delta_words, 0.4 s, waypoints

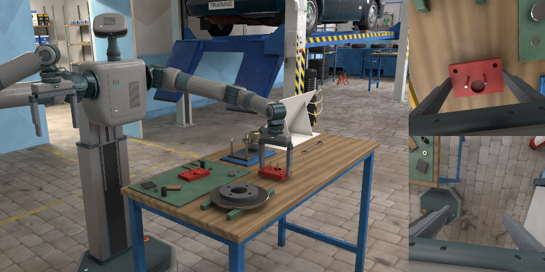R -531 324 1332, 0 100 0, -67 0 -75, 128. L 289 596 1579, 0 100 1, -75 0 66, 120. Base. Camera 621, -1 27 96, 100 3 0

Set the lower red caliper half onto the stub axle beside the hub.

R left 1 tipaway 0 L left 24 up 90 away 47 tipaway 0 close 10 B500500500
